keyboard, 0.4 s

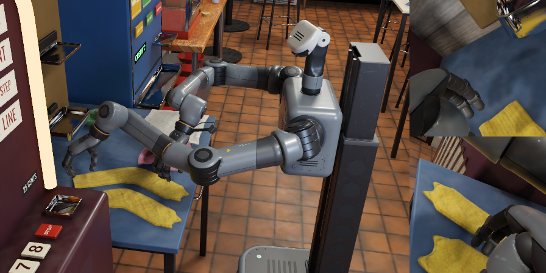R -71 879 1346, -1 100 0, -68 0 -73, 44, tips 17 16 123, 26 77 124, 6 77 124, -15 78 121. L -370 883 1363, 0 100 -2, 96 1 29, 44, tips 17 -17 123, 26 -77 124, 6 -77 124, -15 -78 121. Base. Camera 1705, 2 48 88, 100 -3 0

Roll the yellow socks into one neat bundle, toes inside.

R> d4 f14 s8 q4 L> a9 f12 w8 q2
